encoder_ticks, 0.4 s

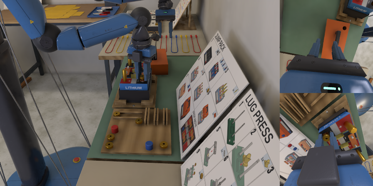R joints -11 14 89 0 -103 130, 515 -130 117, 0 0 -100, -87 49 0, 25. L joints 9 37 57 24 -98 81, 636 218 160, -2 -41 -91, -100 4 0, 40. Torso joints 843. Base. Camera 513 -1028 570, -1 86 -51, 100 -1 -4
1921,2211,3057,2046,877,3530,25,2156,2469,2696,2318,929,2970,40,843,0,0,2048

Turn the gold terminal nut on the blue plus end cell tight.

1921,2207,3061,2047,880,3907,40,2156,2468,2697,2318,929,2970,40,843,0,0,2048
